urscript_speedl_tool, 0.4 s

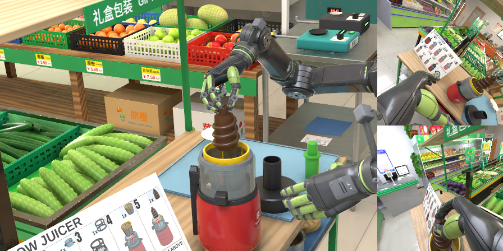R 54 522 1313, 5 68 -73, -98 -9 -15, 12, tips 15 36 124, 24 58 124, 6 68 126, -10 43 55, -22 42 50. L 202 558 991, -8 45 89, 91 -32 24, 96, tips 15 12 123, 21 -106 124, 4 -106 125, -13 -107 122, -28 -104 102. Base. Camera 905, -2 40 92, 100 6 0

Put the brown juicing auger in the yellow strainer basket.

speedl(in_tool([-0.067, -0.012, 0.058, -0.06, 0.03, -0.05]), a=5) # right
rq_move(255) # right
set_thumb([0.000, 0.000, 0.000]) # right
set_index([0.000, 0.000, 0.000]) # right
set_middle([0.000, 0.000, 0.000]) # right
set_ring([0.000, 0.000, 0.000]) # right
set_little([0.000, 0.000, 0.000]) # right
speedl(in_tool([0.000, 0.001, 0.001, 0.00, 0.00, 0.00]), a=5) # left
rq_move(0) # left
set_thumb([0.000, 0.000, 0.000]) # left
set_index([0.000, 0.000, 0.000]) # left
set_middle([0.000, 0.000, 0.000]) # left
set_ring([0.000, 0.000, 0.000]) # left
set_little([0.000, 0.000, 0.000]) # left
set_base([0.000, 0.000, 0.000])
